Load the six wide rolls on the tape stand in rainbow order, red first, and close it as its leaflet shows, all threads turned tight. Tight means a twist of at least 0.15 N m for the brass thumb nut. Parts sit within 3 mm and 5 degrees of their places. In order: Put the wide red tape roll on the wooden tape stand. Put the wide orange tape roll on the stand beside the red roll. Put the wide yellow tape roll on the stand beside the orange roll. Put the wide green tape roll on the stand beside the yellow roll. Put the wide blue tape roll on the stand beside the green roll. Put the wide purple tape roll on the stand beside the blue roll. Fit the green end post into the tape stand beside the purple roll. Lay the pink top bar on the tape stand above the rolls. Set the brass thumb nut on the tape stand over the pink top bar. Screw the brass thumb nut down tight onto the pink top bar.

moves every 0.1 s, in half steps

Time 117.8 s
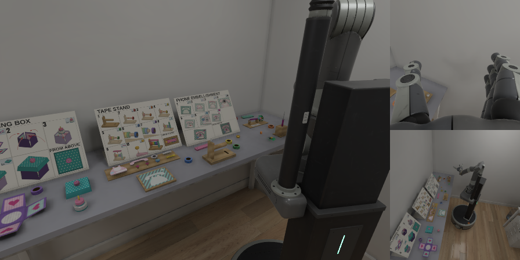C524 R673558540566507575575485435152t500408676i530590678m500590678r470590678e608492413

hold
Ri500503499r500503499
Ri500513494r500513494
Ri500520490r500520490
Ri500528483r500528483
Ri500522485r500522485
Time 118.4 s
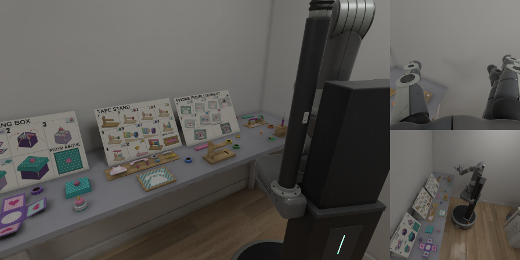C524 R673558540566507575575485435152t500407676i530615665m500590678r470615665e608492413

Ri500512491r500512491
Ri500506495r500506495
Ri500503497r500503497
Rt500501500m500499500
R495500513500496500500t500509500m500491500
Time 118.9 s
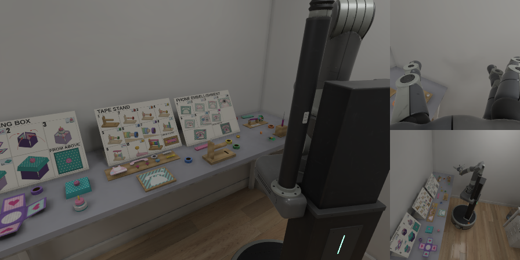C524 R673558541566507575575485436152t500408676i530622660m500589678r470622660e608492413

R486500534498492502500t500512500m500488500
R474500562495486503500t500511499m500489499
R460498585495478505500t500509499m500490499
R451502598493474505500t500507500m500489500
R444506602489472504500t500507500m500488500
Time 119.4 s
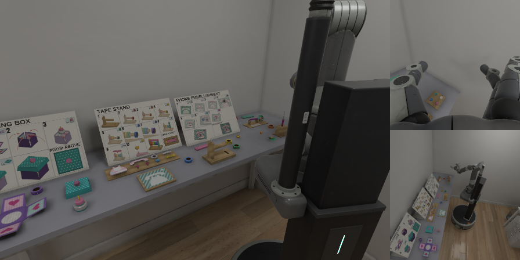C524 R663558561551513585585484451123t500424676i530621660m500570678r470621660e610492423

R440508603487472503500t500507500m500488500
R436512602487472503500t500507500m500488500
R433518598485472503500t500508500m500488500
R429522595481472502500t500508499m500488500
R426526592480472499500t500509499m500488500
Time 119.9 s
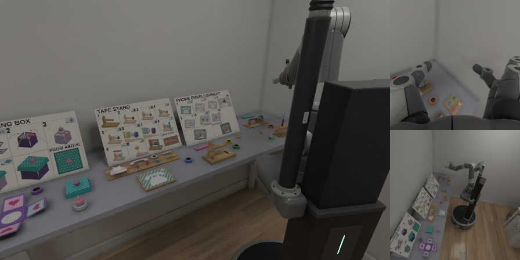C524 R645563589529528592595481476094t500434676i530621660m500552678r470621660e611493440

R424532590478472497500t500509500m500488500
R427540586476472497500t500509500m500488500
R428546582475474494500t500510500m500495500
R429552578473478492500t500510500m500495500
R428558574470478489500t500510500
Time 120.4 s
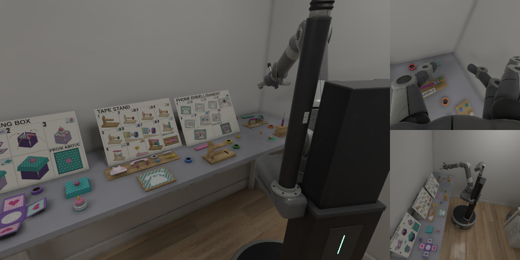C524 R625577612510548587596473504069t500447676i530621660m500540678r470621660e610500460

R429564568468482489500t500512500m500498500
R434568563468490495500t500502500m500499500
R426570555469498503500t500507499i500502498m500487497r500502498
R422572546471506512500t500504500i500504497m500499500r500504497
R414572536471508518500t500505500m500502500
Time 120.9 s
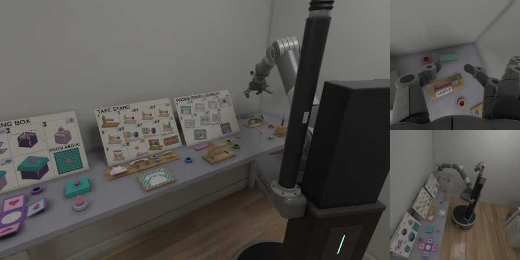C524 R607595626505570571596477516053t500456676i530621660m500532677r470621660e595515483

R410570527471508518500t500504500
R414564516472508516500
R419558506476506515500
R436546502481506512500
R451532499486504509500
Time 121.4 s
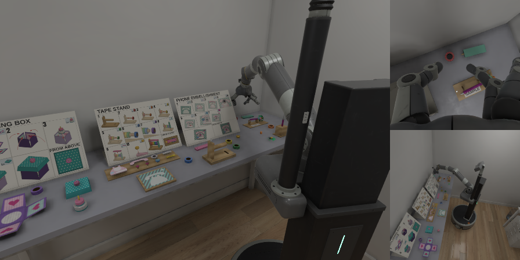C524 R583613629498586550599496512055t500459676i530625657m500538678r470625657e587532497

R470518497493500505500
R490508498498500502500
R500500500
hold
hold
R500510508
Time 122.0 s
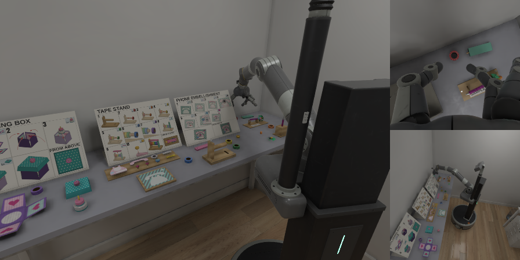C524 R580614629497587548599498512055t500459676i530625657m500538678r470625657e586535499

R499528524
R498554536
R499572543500498502500
R498572534
R499560520
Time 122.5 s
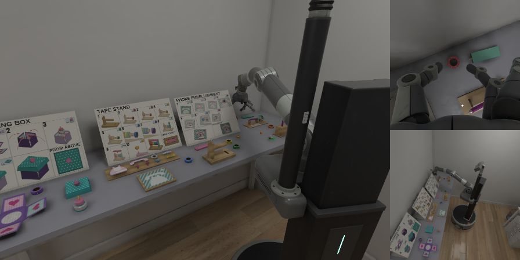C524 R580629638496588547599498512055t500459676i530625657m500538678r470625657e587550508

R498536508
hold
hold
R500498500
hold
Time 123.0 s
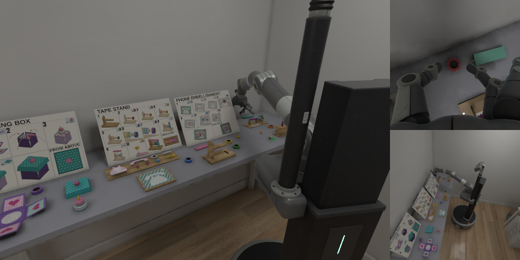C524 R580634639495588548599498512055t500459676i530625657m500538678r470625657e587553509

R500502502
R499506506500500498500
R501512506
R501520506
R501526504502502500500
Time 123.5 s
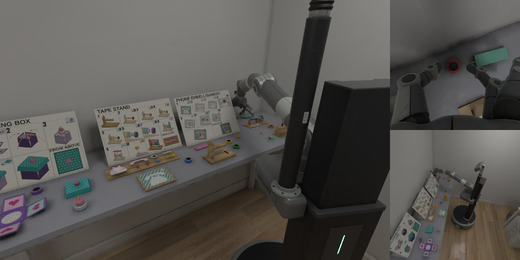C524 R580637640496588548599498512055t500459676i530625657m500538678r470625657e587556510

R500528502
R498526500
R500524498
R500518500
R500512500
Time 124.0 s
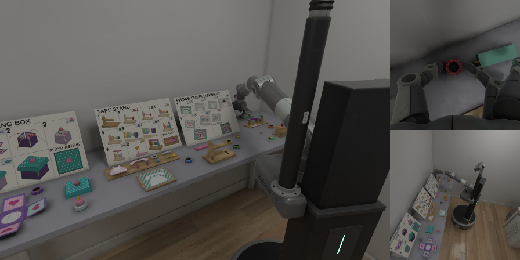C524 R580643640496587549599498512055t500459676i530625657m500538678r470625657e587558511

R500506500
hold
hold
Rt500504500m500496500
R502504500498498498500
hold
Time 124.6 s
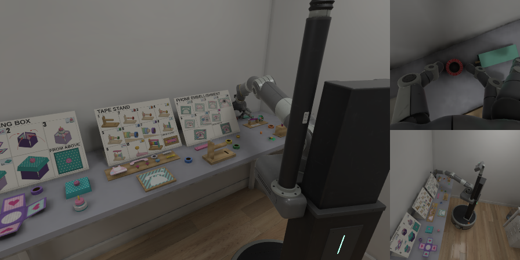C524 R579643640496587549599498512050t500461676i530625657m500535678r470625657e587559511

R502504498500498500500t500504500m500496500
R502504498500498500500t500504500m500496500
Rt500504500
Rt500504500m500496500
Rt500504500m500496500
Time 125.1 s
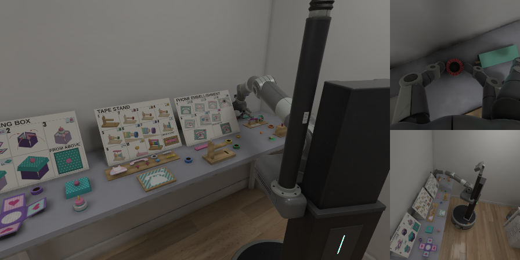C524 R579643640495587549599498513042t500464676i530625657m500530677r470625657e588558511

Rt500504500
Rt500504500m500496500
Rt500504500
Rt500501500m500500501
Rt500505499i500497502m500493498r500497502
Rt500510497i500493506m500485495r500493506
Rt500514496i500493506m500480493r500493506
